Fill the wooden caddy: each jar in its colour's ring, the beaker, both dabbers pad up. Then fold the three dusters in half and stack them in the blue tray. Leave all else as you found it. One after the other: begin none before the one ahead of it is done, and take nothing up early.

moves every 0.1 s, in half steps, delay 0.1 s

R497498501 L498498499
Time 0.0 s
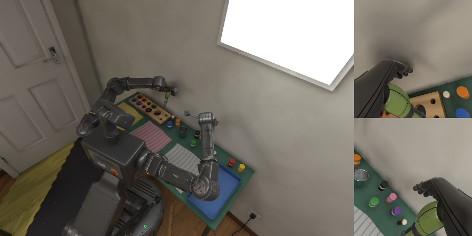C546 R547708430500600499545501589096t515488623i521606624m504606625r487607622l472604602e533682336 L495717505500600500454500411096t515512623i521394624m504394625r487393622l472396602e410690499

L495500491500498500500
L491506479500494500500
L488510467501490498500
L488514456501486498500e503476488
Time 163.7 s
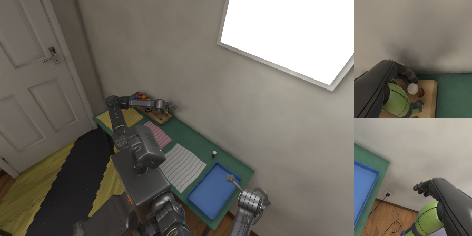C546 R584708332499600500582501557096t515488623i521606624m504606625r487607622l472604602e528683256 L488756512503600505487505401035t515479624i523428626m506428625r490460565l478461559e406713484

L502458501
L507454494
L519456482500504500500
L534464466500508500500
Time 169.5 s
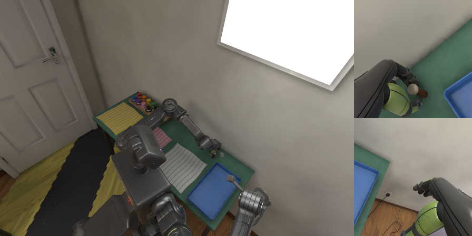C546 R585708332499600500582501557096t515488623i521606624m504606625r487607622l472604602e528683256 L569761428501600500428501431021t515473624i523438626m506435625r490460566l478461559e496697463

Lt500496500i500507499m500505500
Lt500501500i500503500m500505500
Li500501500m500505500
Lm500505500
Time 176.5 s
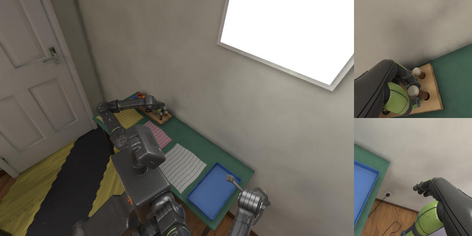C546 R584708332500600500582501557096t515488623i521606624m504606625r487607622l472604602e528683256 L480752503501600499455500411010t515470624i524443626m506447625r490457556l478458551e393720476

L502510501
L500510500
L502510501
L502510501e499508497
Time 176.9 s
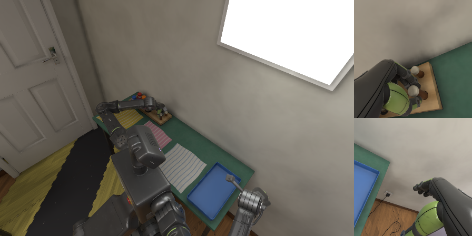C546 R584708332500600500582501557096t515488623i521606624m504606625r487607622l472604602e528683256 L480755503501600499455500411010t515470624i524443626m506447625r490457556l478458551e393721476

L502510501e499510497
L502510501
L502510501
L500512500500500500500
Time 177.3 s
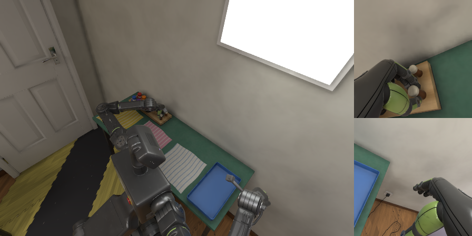C546 R584708332500600500582501557096t515488623i521606624m504606625r487607622l472604602e528683256 L480757503501600499455500411010t515470624i524443626m506447625r490457556l478458551e392722476

L500510500
L502510501
L502508501
L502506501
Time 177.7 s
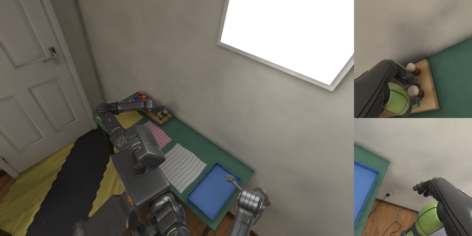C546 R584708332500600500582501557096t515488623i521606624m504606625r487607622l472604602e528683256 L480759503501600500455500411009t515470624i524443626m506447625r490457556l478458551e392722475

L502498501
hold
hold
hold
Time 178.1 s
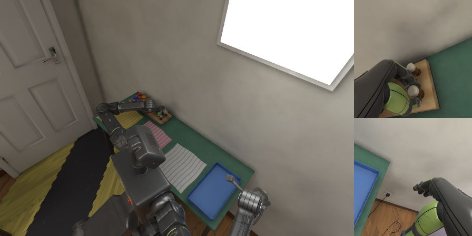C546 R584708332500600500582501557096t515488623i521606624m504606625r487607622l472604602e528683256 L480759503501600499455500411010t515470624i524443626m506447625r490457556l478458551e392722475

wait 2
Lt502496499i499504499
Lt499500500i500501500m500501500
Lt500502500i500498500m500498500
Lt500504500i500496500m500495500
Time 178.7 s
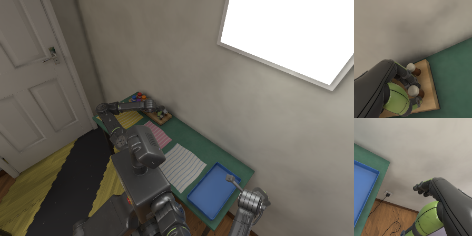C546 R584708332500600500582501557096t515488623i521606624m504606625r487607622l472604602e528683256 L480759503501600500455500411011t515471624i524443626m506447625r490457556l478458551e392722475

Lt500510500i500488499m500485500r500501502l500501501
Li500487499m500484500r500500504l501503503
Lt500502500i500491499m500489500r500501505l501501504
Lt501497500i500497500r501503505l501501503
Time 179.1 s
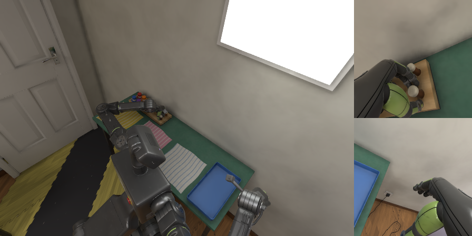C546 R584708332500600500582501557096t515488623i521606624m504606625r487607622l472604602e528683256 L480759503501600500455500411033t514480624i524431625m506432625r490458559l478460553e392722475

Lr500503506l501500506
Lr500501507
Li500501500r500500506
Lr500499504l500500501
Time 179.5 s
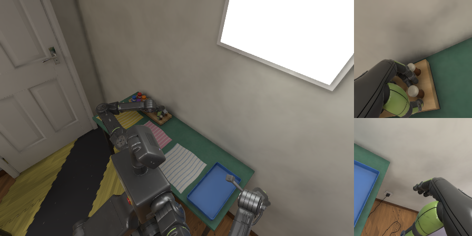C546 R584708332500600500582501557096t515488623i521606624m504606625r487607622l472604602e528683256 L480759503501600500455500411031t515476624i524430625m506430625r490460566l479461559e392722475

hold
L500496500
L500490500
L502482501
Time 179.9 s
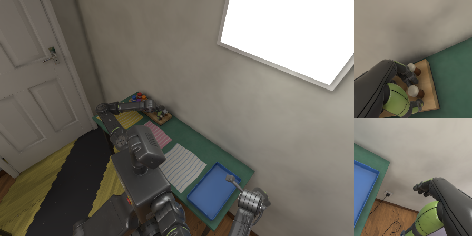C546 R584708332500600500582501557096t515488623i521606624m504606625r487607622l472604602e528683256 L480758502501600500455500411031t515476624i524430625m506430625r490460569l479461559e392722475

L502474501r500500499
L501464498
L502456496r500500498
L498452495r500500498
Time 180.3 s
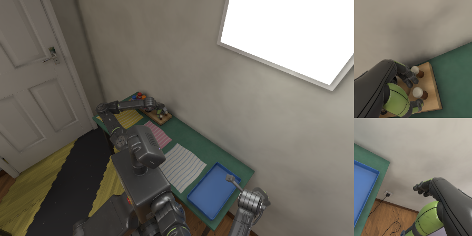C546 R584708332500600500582501557096t515488623i521606624m504606625r487607622l472604602e528683256 L480750502501600500455500411031t515476624i524430625m506430625r490460568l479461559e393721476

L494450489
L491454485
L491462485
L492470488
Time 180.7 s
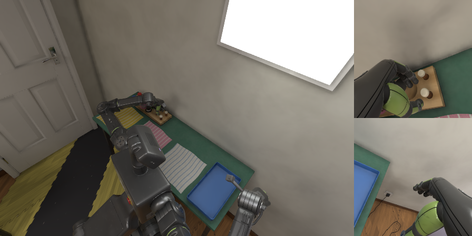C546 R584708332500600500582501557096t515488623i521606624m504606625r487607622l472604602e528683256 L478741500501600500455500411031t515476624i524430625m506430625r490460567l479461559e394720477

L495476491
L498484495
L501492498
hold
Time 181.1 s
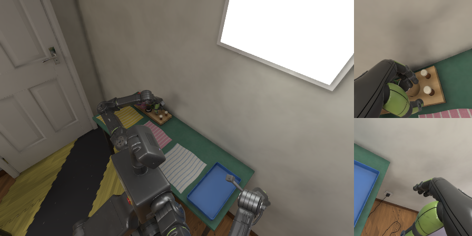C546 R584708332500600500582501557096t515488623i521606624m504606625r487607622l472604602e528683256 L477737498501600500455500411031t515476624i524430625m506430625r490460567l479461559e395719477

hold
B499500501
B492499506
B480498517
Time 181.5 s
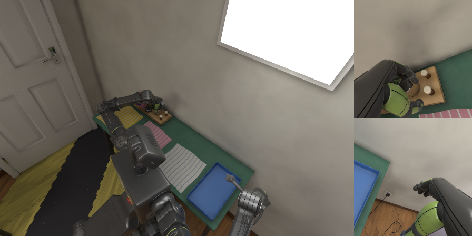C546 R584708332499600500582501557096t515488623i521606624m504606625r487607622l472604602e528683255 L476737498501600499455500411031t515476624i524430625m506430625r490460567l479461559e393719476

B466496529
B455494538
B448492544
B446492546
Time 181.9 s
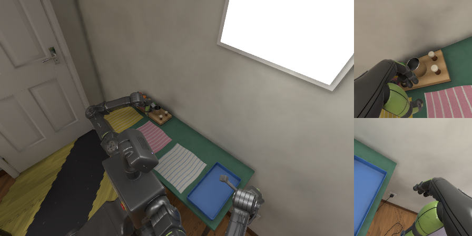C546 R574708333500600499577501564096t515488623i521606624m504606625r487607622l472604602e525683250 L451737488501600499464500407031t515476624i524430625m506430625r490460567l479461559e368719455

B449493544
B456494537
B467495529
B480497518
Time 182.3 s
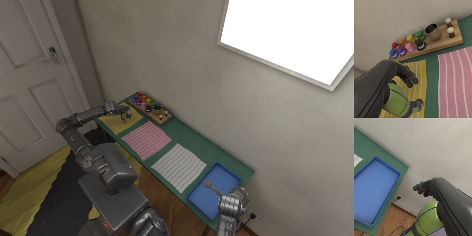C546 R561708331500600500568500573096t515488623i521606624m504606625r487607622l472604602e524683245 L420737470502600500476500403031t515476624i524430625m506430625r490460567l479461559e343719431

hold
hold
hold
hold
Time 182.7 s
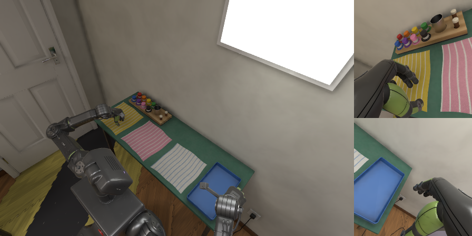C546 R561708332499600499567501575096t515488623i521606624m504606625r487607622l472604602e524683245 L417737468501600500478500403031t515476624i524430625m506430625r490460567l479461559e341719428

hold
hold
hold
hold
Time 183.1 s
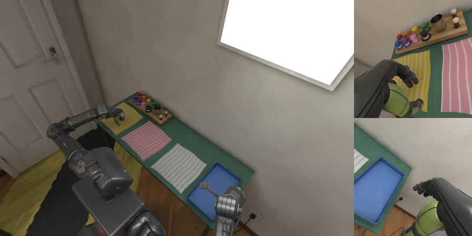C546 R560708332500600500566500575096t515488623i521606624m504606625r487607622l472604602e524683244 L416737467501600500478500403031t515476624i524430625m506430625r490460567l479461559e341719428

R501498503 L502498501
R502488501e500490500 L502488501e500490500
R502474501e500474500 L502474501e500474500
R502460501e500460500 L502460501e500462500
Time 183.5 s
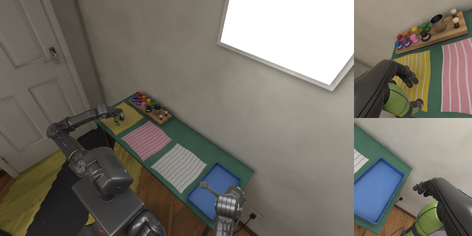C546 R560706332500600500566501575096t515488623i521606624m504606625r487607622l472604602e524680245 L416735467501600500478500403031t515476624i524430625m506430625r490460567l479461559e341716428

R502450501e499452502 L501450503e502454501
R502448501e499452502 L501446503e501452503
R501452503e499456502 L502452501e502456501
R501458503e500460500 L500460500e500460500
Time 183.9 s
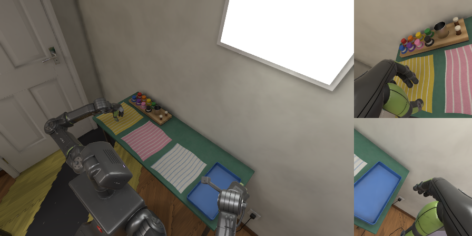C546 R560695332500600499567501575096t515488623i521606624m504606625r487607622l472604602e523670245 L416724468501600500478500403031t515476624i524430625m506430625r490460567l479461559e342706429

R502462501e500462500 L500462500e498462499
R502464501e501462498 L502462501e500462500
R502462501e501460498 L502462501e500460500
R502464501e501462498 L502464501e497460497
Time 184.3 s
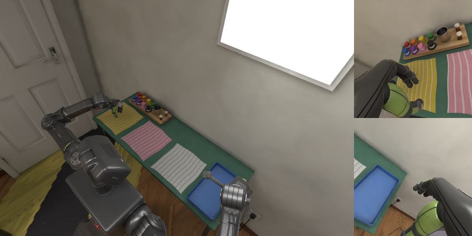C546 R560687332500600500566501575096t515488623i521606624m504606625r487607622l472604602e523661245 L416716468501600500478500403031t515476624i524430625m506430625r490460567l479461559e341698428

R500478500e501474498 L500480500e497472497
hold
hold
hold
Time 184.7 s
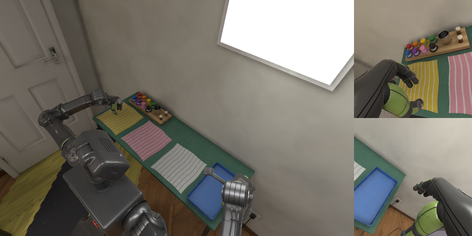C546 R560683332500600500566501575096t515488623i521606624m504606625r487607622l472604602e524658244 L416712467501600500478500403031t515476624i524430625m506430625r490460567l479461559e341694428

R502498501
hold
L502498501
L505500498498500499500
L511502494495500496500
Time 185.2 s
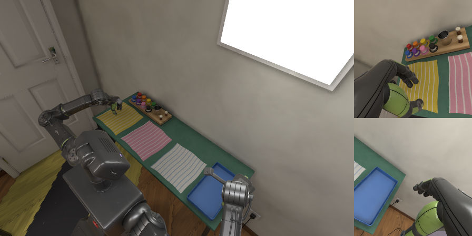C546 R560683332500600500566501575096t515488623i521606624m504606625r487607622l472604602e524658244 L417712467502600499478499403031t515476624i524430625m506430625r490460567l479461559e341694428

L517504490492500494500
L524508484486498492500
L531512478482496490500
L538512472479496489500
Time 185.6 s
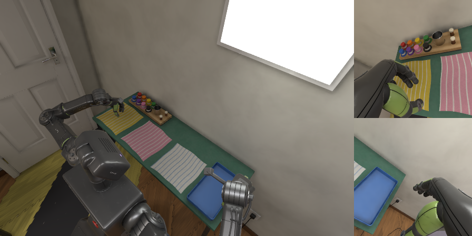C546 R560683332500600500566501575096t515488623i521606624m504606625r487607622l472604602e524658244 L421714463507599490479492403031t515476624i524430625m506430625r490460567l479461559e343693430

L545512465474496485500
L548514457468494484500
L551516450463490484500
L554514445457486484500
